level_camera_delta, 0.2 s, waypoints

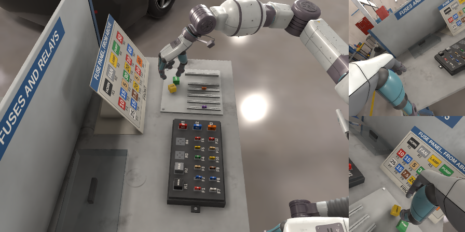R -1 804 878, -4 100 -1, -95 -4 -31, 23, tips 21 28 153, 22 88 154, 9 55 93. L 244 616 155, 0 100 0, 100 0 -4, 119, tips 22 14 152, 30 -130 154, 6 -130 154. Camera 905, 1 77 63, 100 -1 0

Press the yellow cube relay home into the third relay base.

R499512514501504500499t500500500i500500500m500500500 L500500500
